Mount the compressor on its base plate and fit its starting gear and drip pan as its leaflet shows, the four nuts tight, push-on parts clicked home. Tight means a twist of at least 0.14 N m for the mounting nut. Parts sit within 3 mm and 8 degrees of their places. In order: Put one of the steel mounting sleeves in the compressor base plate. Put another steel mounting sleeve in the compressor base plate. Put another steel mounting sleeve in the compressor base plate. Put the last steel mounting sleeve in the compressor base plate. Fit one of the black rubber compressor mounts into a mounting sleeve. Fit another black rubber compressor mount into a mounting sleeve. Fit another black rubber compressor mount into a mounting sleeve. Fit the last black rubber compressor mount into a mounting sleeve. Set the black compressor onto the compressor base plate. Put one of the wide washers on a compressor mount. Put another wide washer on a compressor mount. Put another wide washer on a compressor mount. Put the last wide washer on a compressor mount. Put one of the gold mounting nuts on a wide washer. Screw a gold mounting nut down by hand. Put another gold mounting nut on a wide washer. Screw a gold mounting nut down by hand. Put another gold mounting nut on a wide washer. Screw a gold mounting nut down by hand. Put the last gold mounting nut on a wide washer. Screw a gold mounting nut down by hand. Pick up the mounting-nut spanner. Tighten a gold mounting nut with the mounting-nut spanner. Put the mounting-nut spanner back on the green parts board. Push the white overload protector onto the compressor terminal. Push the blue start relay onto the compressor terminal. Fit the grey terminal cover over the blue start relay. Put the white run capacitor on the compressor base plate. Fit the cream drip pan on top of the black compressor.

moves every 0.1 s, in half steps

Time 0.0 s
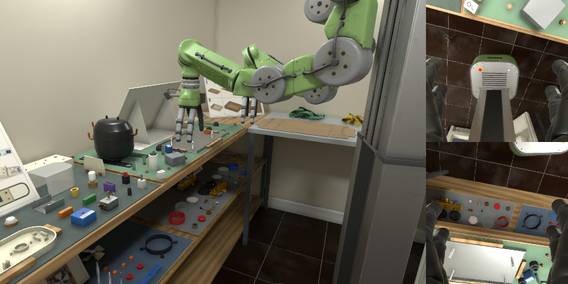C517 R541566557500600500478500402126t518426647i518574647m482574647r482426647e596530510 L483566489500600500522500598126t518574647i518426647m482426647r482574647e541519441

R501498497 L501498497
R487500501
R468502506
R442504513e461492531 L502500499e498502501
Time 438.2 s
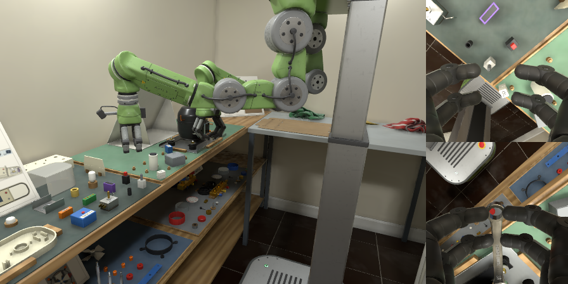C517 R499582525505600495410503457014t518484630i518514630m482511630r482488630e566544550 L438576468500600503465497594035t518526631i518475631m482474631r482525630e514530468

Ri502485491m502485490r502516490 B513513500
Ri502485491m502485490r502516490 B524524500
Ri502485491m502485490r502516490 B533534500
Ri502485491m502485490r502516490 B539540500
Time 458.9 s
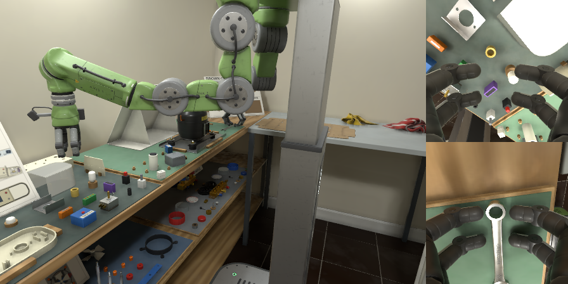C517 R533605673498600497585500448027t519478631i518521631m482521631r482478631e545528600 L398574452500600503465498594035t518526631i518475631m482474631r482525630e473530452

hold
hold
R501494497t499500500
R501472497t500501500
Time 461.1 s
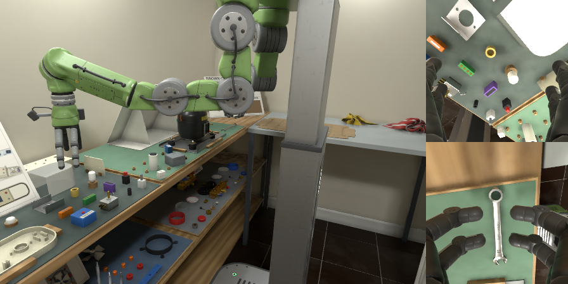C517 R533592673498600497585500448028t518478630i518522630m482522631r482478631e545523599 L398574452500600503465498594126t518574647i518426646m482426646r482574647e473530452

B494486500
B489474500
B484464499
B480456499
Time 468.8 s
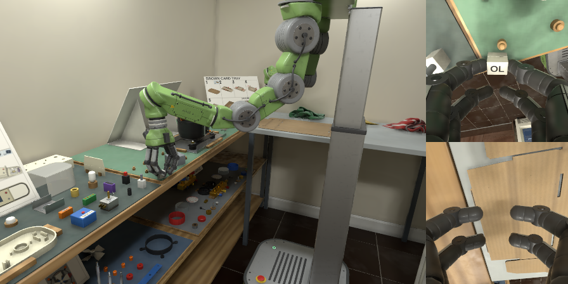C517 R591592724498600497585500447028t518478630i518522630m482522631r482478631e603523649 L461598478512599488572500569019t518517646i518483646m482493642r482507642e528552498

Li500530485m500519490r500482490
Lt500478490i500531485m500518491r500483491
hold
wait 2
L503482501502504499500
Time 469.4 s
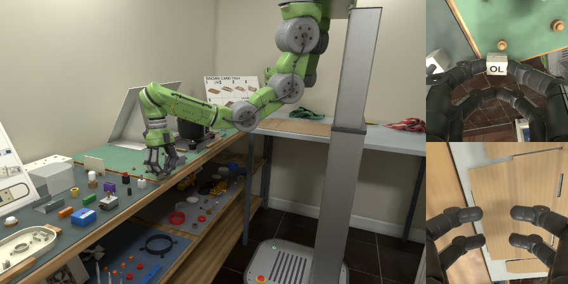C517 R591592724498600497585500447028t518478630i518522630m482522631r482478631e603523649 L461598478512599488572500569018t518516646i518483646m482495642r482505641e528552498

L508466507503514497500
L519466527505544491500
L530476548506574484500
L538482564509592481500
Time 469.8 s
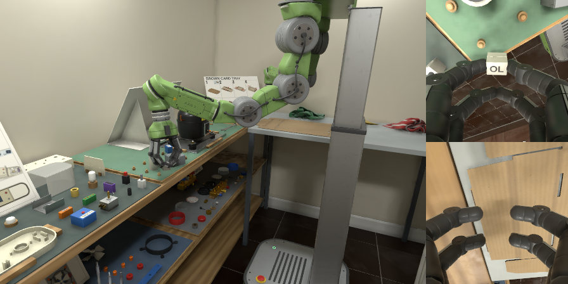C517 R591592723498600497585500447028t518478630i518522630m482522631r482478631e603523649 L465592484514598487589494544018t518516646i518483646m482495642r482505641e531548500

L540486570512600479500
L542488573517600479500
L543488577517600479500
L548490582518602481500
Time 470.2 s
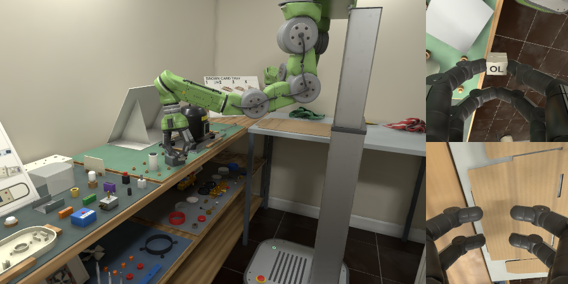C517 R591593724498600497585500447028t518478630i518522630m482522631r482478631e603523649 L474589500517597485594479473018t518516646i518483646m482495642r482505641e539541505

L549492585519602483500
L552492591519598485500
Re498502501 L552494595520596487500e541468514
L553496599520592491500e542484512
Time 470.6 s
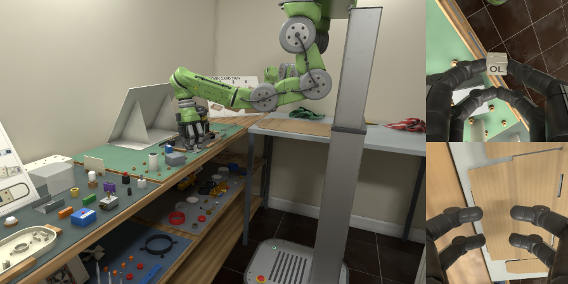C517 R591593724498600496585500447028t518478630i518522630m482522631r482478631e603523649 L484587519516598485549479415018t518516646i518483646m482495642r482505641e548536509

L554498601518584496500e540504511
L554502601516576502500
L552502601516568506500
L554506601516558510500
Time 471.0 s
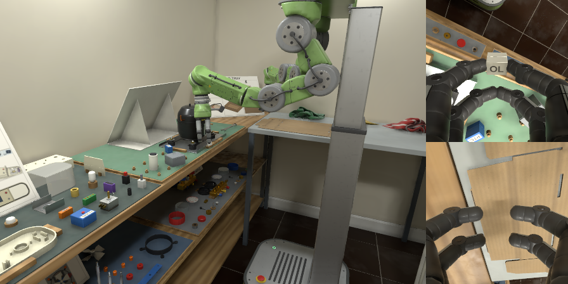C517 R591593724498600497585500447028t518478630i518522630m482522631r482478631e603524649 L495587541507599488495489401018t518516646i518483646m482495642r482505641e557538511

L554508601516548515500
L552510601513538520500
L550512602513530525500
Re501498502 L550514600515520528500e524534494
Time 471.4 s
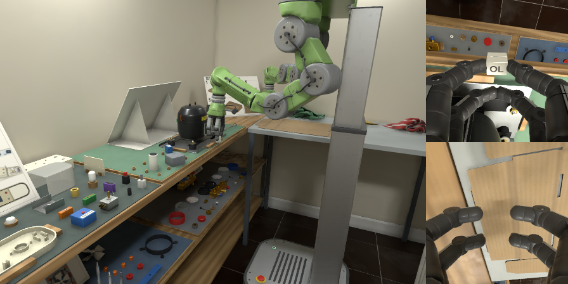C517 R591593724498600497585500447028t518478630i518522630m482522631r482478631e603524649 L506589563491599496466493406018t518516646i518483646m482495642r482505641e563545510

L550518600517516532500
L550520600517524538500
L548516597514536546500
L543512581504556553500
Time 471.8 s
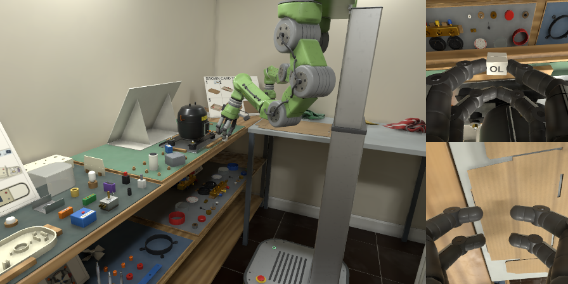C517 R591593724498600497585500447028t518478630i518522630m482522631r482478631e603524649 L515593584464593509451490413018t518516646i518483646m482495642r482505641e567552509

L534508561491570559500
L525506535479576560500
L516502517467578559500
L507496501458574558500
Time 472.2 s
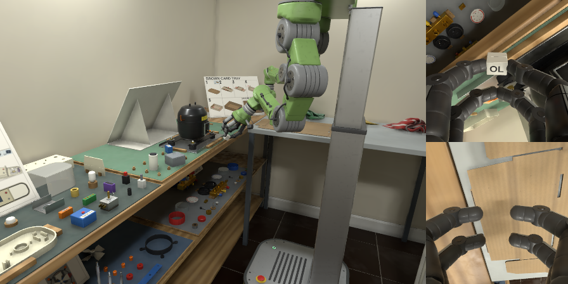C517 R591593724498600497585500447028t518478630i518522630m482522631r482478631e603524649 L519594594438574524426453453018t518516646i518483646m482495642r482505641e569555503

L500494491454570558500
L499494483447564557500
L496494477440560558500
L494492472437556559500
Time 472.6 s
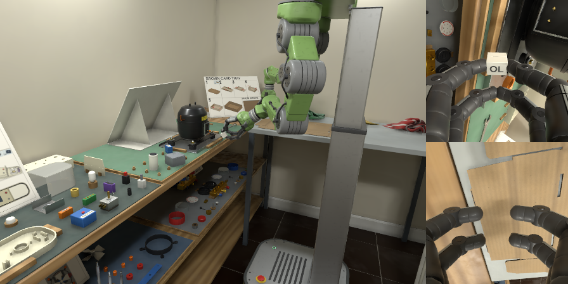C517 R591593724498600497585500447028t518478630i518522630m482522631r482478631e603524649 L519592591424556532445418513018t518516646i518483646m482495642r482505641e569555494

L492490467435552560500
L490490463432546559500
L486490460428542559500
L486488458424538560500
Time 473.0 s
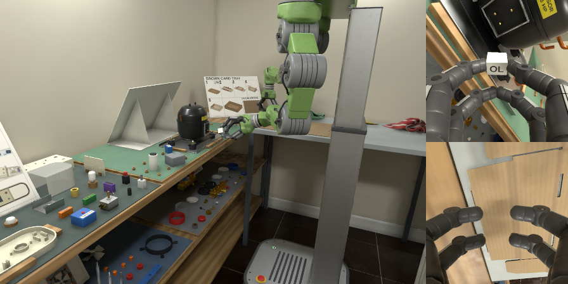C517 R591593724498600497585500447028t518478630i518522630m482522631r482478631e603524649 L516589584416539537495426567018t518516646i518483646m482495642r482505641e568552485

L485488456426534560500
L486490458431528555500
L486490460436522548500
L488490464445516542500
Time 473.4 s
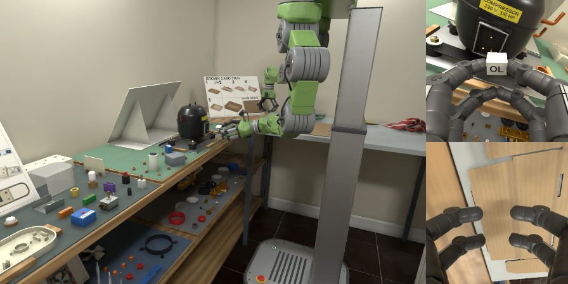C517 R591593724498600497585500447028t518478630i518522630m482522631r482478631e603524649 L513587576411524540534474590018t518516646i518483646m482495642r482505641e569549477

L491492469455512536500
L495496480472506521500
hold
hold
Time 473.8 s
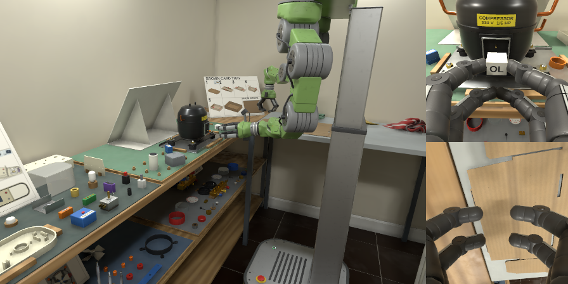C517 R591593724498600497585500447028t518478630i518522630m482522631r482478631e603524649 L511586572410518540541501591018t518516646i518483646m482495642r482505641e569547475

L500500500503500501500
hold
hold
hold
hold
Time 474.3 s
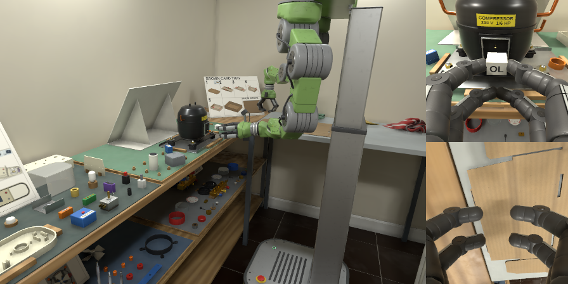C517 R591593724498600497585500447028t518478630i518522630m482522631r482478631e603524649 L511586572410517540541501591018t518516646i518483646m482495642r482505641e569548475

L488498499498500496500
L475498503498500495500
L467498508
L468500512
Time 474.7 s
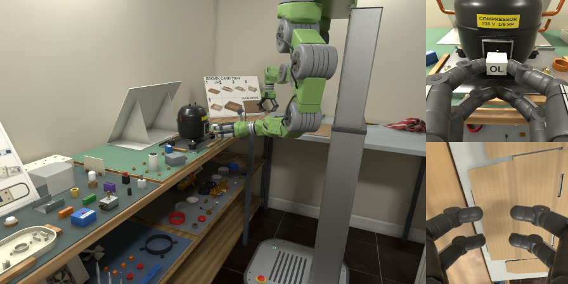C517 R591593724498600497585500447028t518478630i518522630m482522631r482478631e603524649 L507586574411520540541501591018t518516646i518483646m482495642r482505641e572548476

L475500509
L482500504
L485498505
L486498504
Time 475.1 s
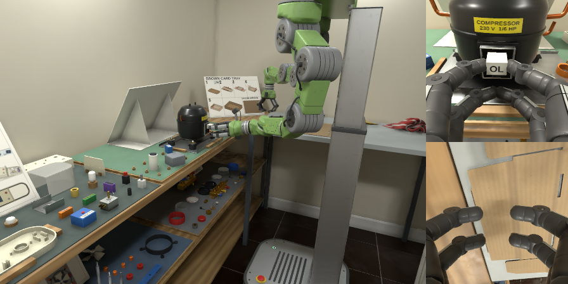C517 R591593724498600497585500447028t518478630i518522630m482522631r482478631e603524649 L502586576411520540541501591018t518516646i518483646m482495642r482505641e574549479

hold
L499498498
Le501538493
Le501538493
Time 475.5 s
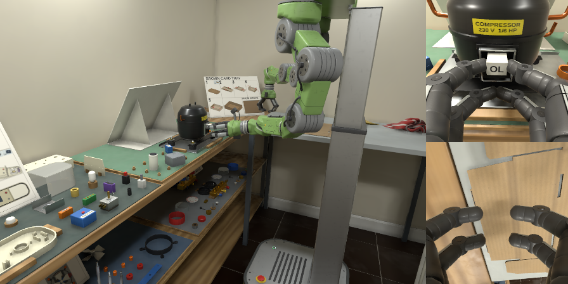C517 R591593724498600497585500447028t518478630i518522630m482522631r482478631e603524649 L501586576411520540541501591018t518516646i518483646m482495642r482505641e575549480

hold
hold
L496498500
L490498502
Re500498500 L488498503e503512507
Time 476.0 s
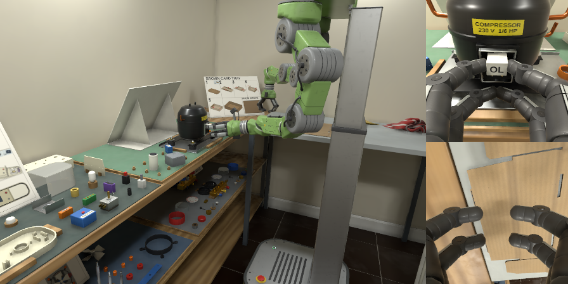C517 R591593724498600497585500447028t518478630i518522630m482522631r482478631e603524649 L500586577411520540541501591018t518516646i518483646m482495642r482505641e575549480

L485498505
L485498505
hold
L494498501
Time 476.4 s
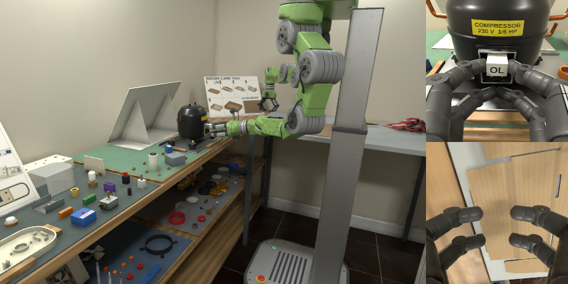C517 R591592723498600497585500447028t518478630i518522630m482522631r482478631e603524649 L500586577411519540541501591017t518516646i518483645m482495642r482505641e575551481

L499498498
L505498496
L510498493
hold
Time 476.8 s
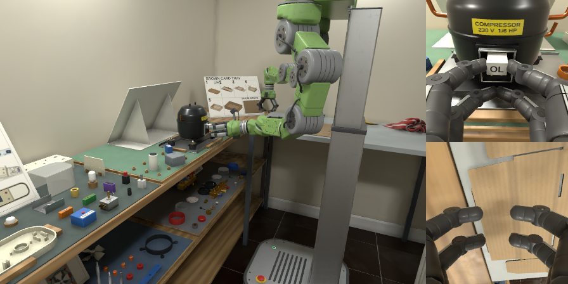C517 R591593724498600497585499447028t518478630i518522630m482522631r482478631e602524649 L501586577411520540541501591018t518516646i518483646m482495642r482505641e575550480

hold
hold
L506498495500500500500
hold
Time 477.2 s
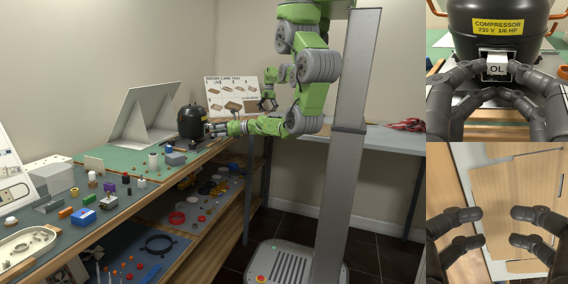C517 R591593724498600497585500447028t518478630i518522630m482522631r482478631e603524649 L501586576411520540541501591018t518517646i518483646m482495642r482505641e575550480

hold
L503498497t500483493i500524489m500513493r500486493
L501498497t500494498i500509497m500505498r500495498
L501498497t500501500i500499500m500499500r500501500
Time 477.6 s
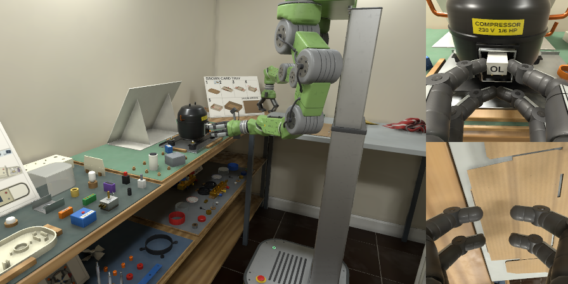C517 R591593724498600497585500447028t518478630i518522630m482522631r482478631e603524649 L501586576411520540541501591019t518517646i518482646m482494642r482506642e575550480

Lt500501500i500499500m500499500r500501500
Lt500502500i500498500m500499500r500502500
Lt500502500i500498500m500498500r500502500
Lt500505500i500495500m500492501r500508501
Lt500505500i500495500m500487503r500512503
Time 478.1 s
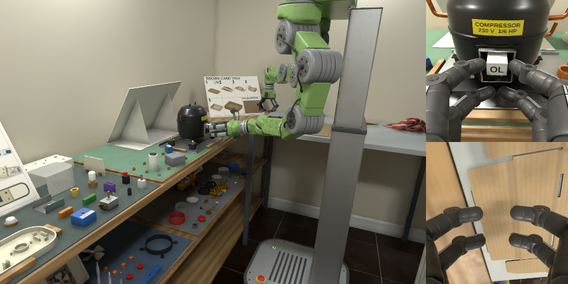C517 R591593724498600497585500447028t518478630i518522630m482522631r482478631e603524649 L501586577411520540541501591028t518522646i518478647m482489643r482512643e575550480

Lm500487503r500513503
Lm500490503r500510503
Lm500494502r500506502
Lm500496501r500504501
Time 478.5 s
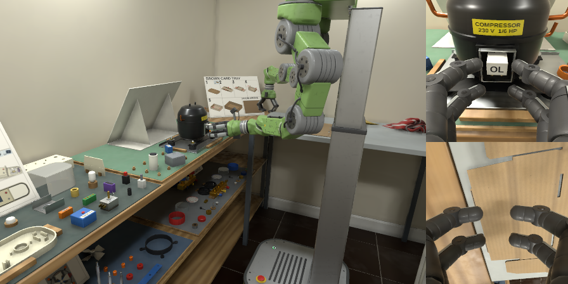C517 R591593724498600497585500447028t518478630i518522630m482522631r482478631e603524649 L501586576411520540541501591034t518525646i518475647m482477646r482523646e575550480

hold
hold
L520498487t500506500i500495500m500494500r500506500
L538496478i500494500m500494500r500506500
L543482478
